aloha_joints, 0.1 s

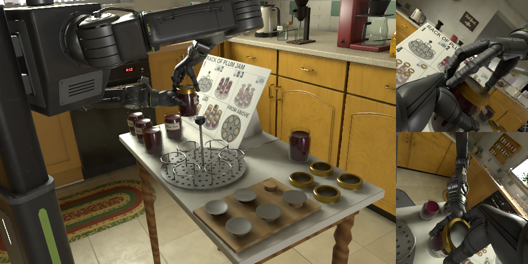R joints 99 38 -109 101 121 -49 -51, 465 -57 218, 2 -4 -100, -17 99 -4, 81, tips 13 -7 104, 17 86 105, 3 86 105, -11 86 103, -23 85 88. L joints 26 31 -62 109 -19 -17 139, 470 -71 176, 9 -98 -17, -100 -8 -3, 58, tips 13 1 105, 17 -69 105, 3 -70 105, -11 -72 103, -23 -72 91. Torso joints 731. Base. Camera -354 -848 532, 68 62 -39, 65 -75 -7
[0.453, 0.544, -1.082, 1.901, -0.325, -0.303, 2.432, 0.72, 0.013, 0.001, 0.105, 0.017, -0.069, 0.105, 0.003, -0.070, 0.105, -0.011, -0.072, 0.103, -0.023, -0.072, 0.091, 1.728, 0.660, -1.908, 1.765, 2.118, -0.863, -0.897, 1.00, 0.013, -0.007, 0.104, 0.017, 0.086, 0.105, 0.003, 0.086, 0.105, -0.011, 0.086, 0.103, -0.023, 0.085, 0.088, 0.731, 0.000, 0.000, 0.000]

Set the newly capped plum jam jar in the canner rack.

[0.631, 0.620, -1.222, 1.837, -0.195, -0.114, 2.442, 0.54, 0.013, -0.039, 0.103, 0.017, -0.044, 0.100, 0.004, -0.057, 0.102, -0.011, -0.064, 0.102, -0.022, -0.064, 0.092, 1.631, 0.557, -1.790, 1.552, 2.265, -1.210, -1.408, 1.00, 0.013, -0.008, 0.105, 0.017, 0.086, 0.105, 0.003, 0.086, 0.105, -0.011, 0.086, 0.102, -0.024, 0.085, 0.087, 0.731, 0.000, 0.000, 0.000]
